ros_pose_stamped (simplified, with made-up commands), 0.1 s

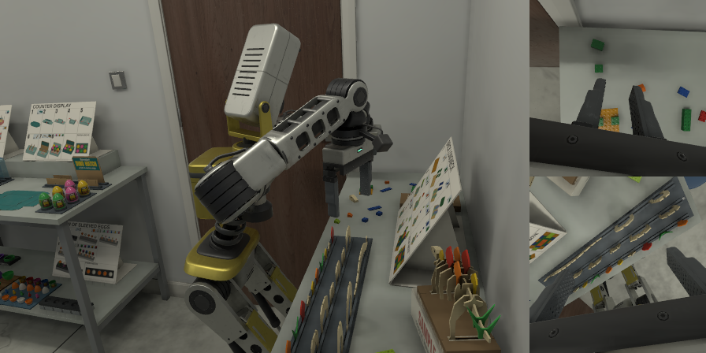R 340 -262 297, 0 0 -100, -41 -91 0, 110. L 308 572 134, 11 45 -88, 97 -23 0, 30. Base. Camera 447 -1057 651, -32 88 -34, 95 30 -10
right_pose: {position: {x: 0.3398, y: -0.2618, z: 0.2969}, orientation: {x: 0.978, y: -0.211, z: 0.001, w: 0.000}}
right_gripper: {position: 0.1100}
left_pose: {position: {x: 0.3083, y: 0.5719, z: 0.1339}, orientation: {x: -0.762, y: -0.601, z: -0.190, w: 0.148}}
left_gripper: {position: 0.0295}
base: {forward: 0.0000, left: 0.0000, turn_left: 0.000}

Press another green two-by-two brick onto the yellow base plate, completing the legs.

right_pose: {position: {x: 0.3394, y: -0.2609, z: 0.2973}, orientation: {x: 0.978, y: -0.211, z: 0.001, w: 0.001}}
left_pose: {position: {x: 0.3072, y: 0.5722, z: 0.1338}, orientation: {x: -0.762, y: -0.601, z: -0.191, w: 0.147}}
base: {forward: 0.0197, left: -0.0007, turn_left: -0.059}
